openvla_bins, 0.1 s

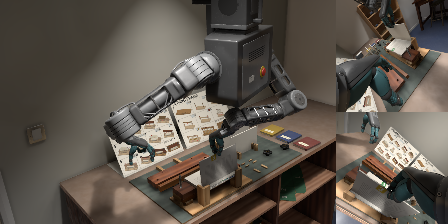R 228 186 1632, 13 91 39, -61 -24 75, 0, tips 15 40 124, 23 54 126, 7 53 125, -10 43 56. L -123 230 1691, 7 92 39, -95 18 -25, 86, tips 15 4 124, 24 -97 125, 6 -97 125, -10 -40 66. Base. Camera 1059, -6 -92 -39

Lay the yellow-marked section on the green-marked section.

124 130 136 108 135 118 0 128 128 128 128 128 128 128 128 128 128 128 128 128 128 128 128 128 128 229 128 128 128 128 128 128 128 128 128 128 128 128 128 128 128
